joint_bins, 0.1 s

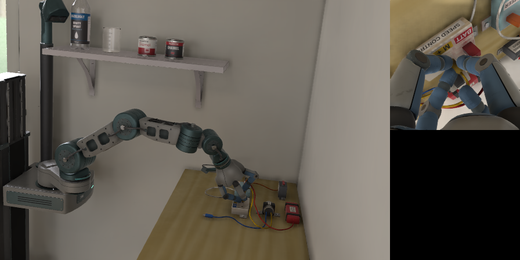R joints 41 -29 47 55 -37 44 2, 801 -77 55, 49 34 -80, 78 24 58, 20, tips 0 -18 158, 16 0 161, 0 21 124, -8 0 157. Torso joints 424. Base. Camera 801 -1598 678, -12 96 -25, 99 15 9

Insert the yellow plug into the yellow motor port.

128 128 128 128 128 128 128 31 128 128 128 128 128 128 128 128 128 128 128 128 128 128 128 128
